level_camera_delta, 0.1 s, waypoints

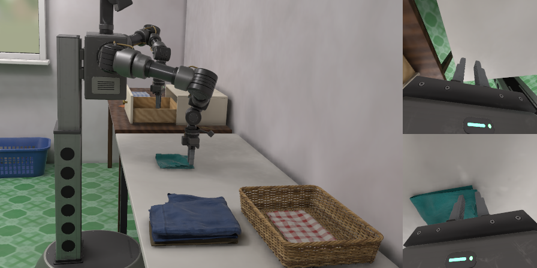R -10 632 2000, 0 100 0, 22 0 -98, 25. L -208 485 2507, 0 100 0, -12 0 -99, 21. Base. Camera 666, 1 24 97, 100 -6 0

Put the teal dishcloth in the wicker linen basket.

R498492500500500500505 L500500500500500500500 B500500500
